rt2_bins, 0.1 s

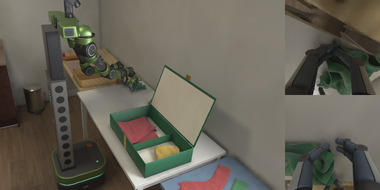R 639 117 25, -2 0 -100, -98 -19 2, 15, tips 0 -16 144, 12 16 146, -12 16 146. L 618 304 18, 1 0 -100, 93 36 1, 0, tips 0 10 145, 12 -4 147, -12 -4 146. Base. Camera -358 -1929 1185, 42 78 -47, 89 -45 5

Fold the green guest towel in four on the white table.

0 129 131 128 128 128 129 213 128 128 128 128 128 128 128 128 128 128 128 128 128 128 128 255 128 128 128 128 128 128 128 128 128 128 128 128
